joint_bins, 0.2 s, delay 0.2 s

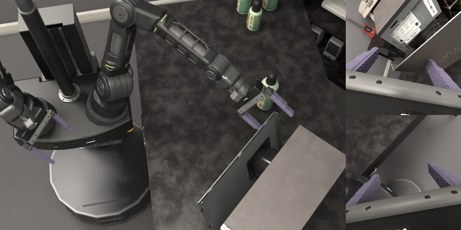R joints 13 -43 40 138 32 60 135, 279 0 284, 30 47 -83, 80 -59 -4, 110. L joints 17 -24 -36 114 -25 9 117, 335 705 326, 62 63 -47, 6 -64 -77, 110. Torso joints 595. Camera 921 338 1683, -44 3 -90, 15 99 -4

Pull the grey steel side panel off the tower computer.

128 128 128 128 128 128 128 255 129 133 146 114 117 165 130 185 128
